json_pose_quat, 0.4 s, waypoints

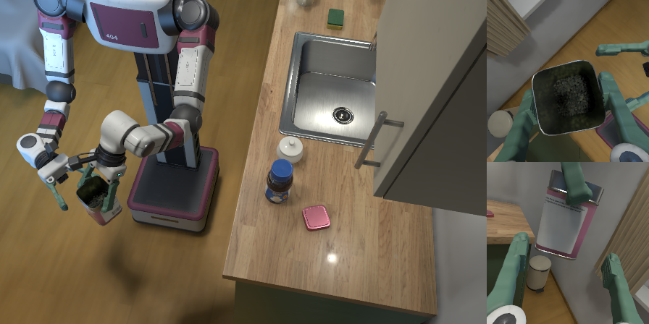R 561 -18 1113, 50 87 -2, 87 -50 3, 98. L 592 55 1182, 45 -33 -83, -53 -85 5, 79. Camera 1023 475 2162, -52 -6 -85, -18 98 3
{"right": {"position": [0.561, -0.018, 1.113], "rotation": [0.341, -0.613, -0.368, -0.610], "gripper": 0.098}, "left": {"position": [0.592, 0.055, 1.182], "rotation": [0.102, 0.922, -0.256, 0.272], "gripper": 0.079}}

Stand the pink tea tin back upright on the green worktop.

{"right": {"position": [0.563, 0.001, 1.080], "rotation": [0.285, -0.641, -0.402, -0.589]}, "left": {"position": [0.581, 0.149, 1.155], "rotation": [0.084, 0.915, -0.281, 0.277], "gripper": 0.069}}
